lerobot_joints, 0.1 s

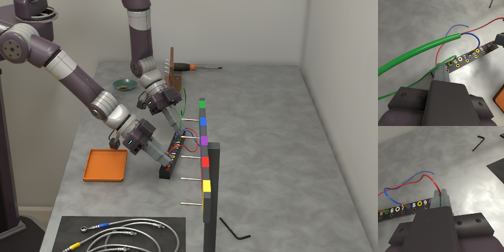R joints -37 100 -6 38 35 -5 -33, 635 226 55, 66 43 -62, 54 -84 0, 6. L joints 33 59 34 84 -31 -43 2, 508 384 43, 72 4 -69, 5 -100 -1, 0. Torso joints 803. Camera 1763 -720 952, -65 59 -47, 67 75 2
{"right_j1.pos": -36.7, "right_j2.pos": 100.4, "right_j3.pos": -5.6, "right_j4.pos": 37.6, "right_j5.pos": 35.4, "right_j6.pos": -5.1, "right_j7.pos": -33.0, "right_grip.pos": 6, "left_j1.pos": 32.9, "left_j2.pos": 58.7, "left_j3.pos": 34.3, "left_j4.pos": 83.6, "left_j5.pos": -31.3, "left_j6.pos": -43.3, "left_j7.pos": 1.8, "left_grip.pos": 0, "t1.pos": 802.7}

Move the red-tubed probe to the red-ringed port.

{"right_j1.pos": -36.7, "right_j2.pos": 102.5, "right_j3.pos": -10.5, "right_j4.pos": 40.0, "right_j5.pos": 43.4, "right_j6.pos": -4.5, "right_j7.pos": -41.2, "right_grip.pos": 0, "left_j1.pos": 32.6, "left_j2.pos": 57.8, "left_j3.pos": 33.9, "left_j4.pos": 84.5, "left_j5.pos": -31.7, "left_j6.pos": -41.4, "left_j7.pos": 2.8, "left_grip.pos": 0, "t1.pos": 788.6}
